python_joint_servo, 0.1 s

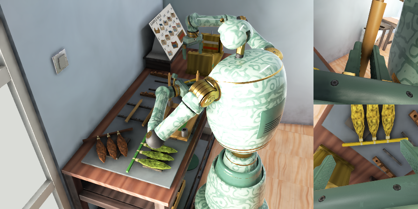R joints 117 20 -87 88 148 -123 -65, 505 -68 281, -1 0 -100, 6 100 0, 110. L joints 25 48 -30 130 146 -64 -51, 316 60 214, -23 -97 0, -97 23 0, 16. Torso joints 257. Base. Camera -717 1042 1156, 66 -45 -60, -59 -81 -5
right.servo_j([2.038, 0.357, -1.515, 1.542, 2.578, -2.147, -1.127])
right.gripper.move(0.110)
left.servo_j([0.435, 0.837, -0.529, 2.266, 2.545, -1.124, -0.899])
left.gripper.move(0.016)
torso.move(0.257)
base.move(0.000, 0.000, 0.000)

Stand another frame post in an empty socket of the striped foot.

left.servo_j([0.425, 0.833, -0.530, 2.253, 2.546, -1.134, -0.913])
left.gripper.move(0.000)
